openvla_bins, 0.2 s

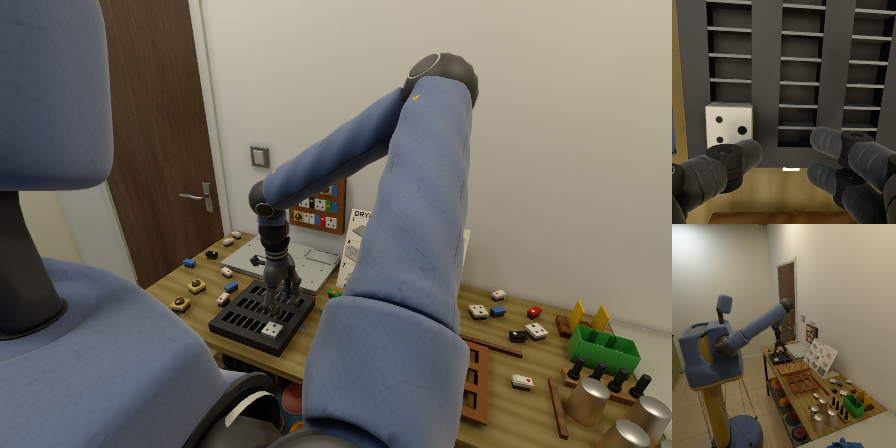R -158 238 944, 0 87 50, 40 -46 80, 37, tips 0 -29 175, 15 30 177, -15 30 177. Base. Camera 738, 2 -89 -45

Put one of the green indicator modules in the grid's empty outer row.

153 111 144 125 134 132 78 128 116 131 128 137 130 128 137 130 128 128 128
